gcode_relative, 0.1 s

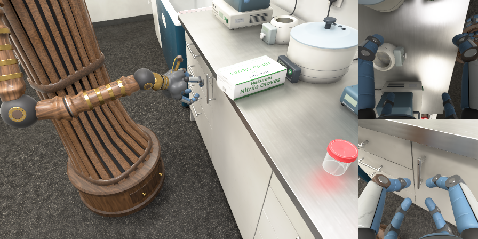R 502 200 805, 27 81 -53, 56 -58 -59, 55, tips 0 -38 179, 37 0 179, 0 37 179, -37 0 178. L 652 470 1151, 0 0 -100, 0 -100 0, 195, tips 0 110 179, 110 0 179, 0 -110 179, -110 0 179. Camera 994 -586 1422, -46 60 -65, 83 55 -8

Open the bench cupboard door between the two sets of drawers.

T1 G91 G1 X0.0 Y0.0 Z0.0 A0.0 B0.0 C0.0 S55.5
